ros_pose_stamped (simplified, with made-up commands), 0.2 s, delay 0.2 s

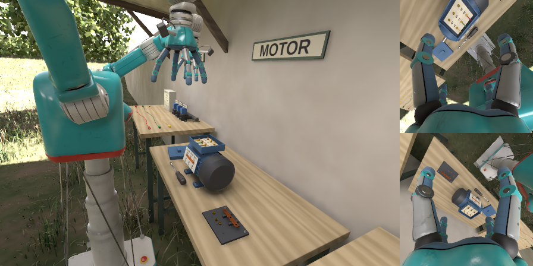R 280 -363 1265, 0 0 -100, 0 100 0, 126, tips 0 -73 123, 72 0 123, 0 72 123, -72 0 123. L 414 -75 1258, 0 0 -100, 0 -100 0, 126, tips 0 73 123, 73 0 123, 0 -73 123, -73 0 123. Base. Camera 121 -887 1291, 38 87 -32, 92 -38 5
right_pose: {position: {x: 0.2801, y: -0.3626, z: 1.2655}, orientation: {x: 0.000, y: -1.000, z: -0.001, w: 0.001}}
right_gripper: {position: 0.1261}
right_thumb: {thumb_x: 0.0000, thumb_y: -0.0725, thumb_z: 0.1232}
right_index: {index_x: 0.0724, index_y: 0.0000, index_z: 0.1233}
right_middle: {middle_x: 0.0000, middle_y: 0.0724, middle_z: 0.1233}
right_ring: {ring_x: -0.0724, ring_y: 0.0000, ring_z: 0.1233}
left_pose: {position: {x: 0.4137, y: -0.0745, z: 1.2577}, orientation: {x: 1.000, y: 0.000, z: -0.002, w: 0.000}}
left_gripper: {position: 0.1261}
left_thumb: {thumb_x: 0.0000, thumb_y: 0.0727, thumb_z: 0.1231}
left_index: {index_x: 0.0728, index_y: 0.0000, index_z: 0.1231}
left_middle: {middle_x: 0.0000, middle_y: -0.0728, middle_z: 0.1231}
left_ring: {ring_x: -0.0728, ring_y: 0.0000, ring_z: 0.1231}
base: {forward: 0.0000, left: 0.0000, turn_left: 0.000}

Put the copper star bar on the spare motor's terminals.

right_pose: {position: {x: 0.2798, y: -0.3622, z: 1.2654}, orientation: {x: 0.000, y: -1.000, z: -0.001, w: 0.000}}
left_pose: {position: {x: 0.4124, y: -0.0741, z: 1.2584}, orientation: {x: 1.000, y: 0.000, z: 0.000, w: 0.000}}
base: {forward: 0.0608, left: 0.0015, turn_left: -0.058}
